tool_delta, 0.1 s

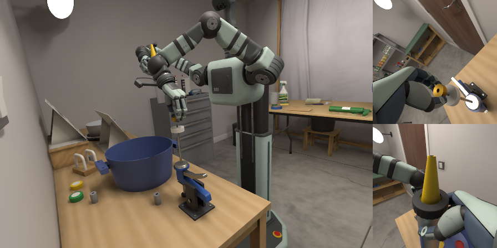R -138 -49 916, 70 64 -33, -44 1 -90, 46, tips 13 9 104, 18 67 105, 3 68 106, -11 64 102. L -44 125 601, 1 100 -1, -63 2 77, 18, tips 12 -24 104, 20 -55 105, 4 -53 105, -8 -36 47. Base. Camera 433, -2 24 97, 100 10 0

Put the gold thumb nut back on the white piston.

R500500499500500500485t501523496i500488499m500492498r500497500 L501499502501501500485t503479493i498514495m500507497r500500500 B500500500
